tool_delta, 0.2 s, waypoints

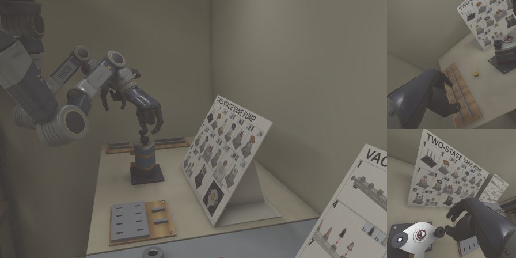R -147 274 979, 0 100 0, 94 0 -34, 16, tips 15 31 124, 24 63 125, 6 63 125, -10 41 66, -21 39 59. L -328 256 1263, 1 100 0, -97 1 -23, 28, tips 15 -17 124, 15 -76 125, 7 -43 74, -10 -40 66, -21 -39 60. Base. Camera 1308, -1 27 96, 100 2 0

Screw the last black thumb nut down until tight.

R500498501500500482503t500499500i500502500m500501500r500499500l500500500 L500500500500500500501t500500500i500500500m500499499r500500499l500500500 B500500500
